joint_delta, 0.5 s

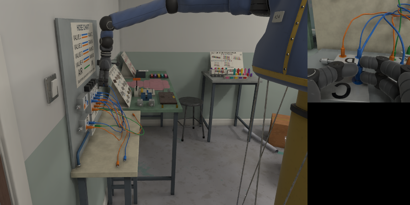R joints 97 60 -115 78 -68 3 30, 832 -658 241, 9 -2 -100, 18 98 -1, 2, tips 0 -13 159, 15 11 161, -15 13 161. Torso joints 910. Base. Camera 870 772 606, -22 -92 -32, -97 23 1

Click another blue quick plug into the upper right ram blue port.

R496486501474501509490498t500518487i500487491m500483491
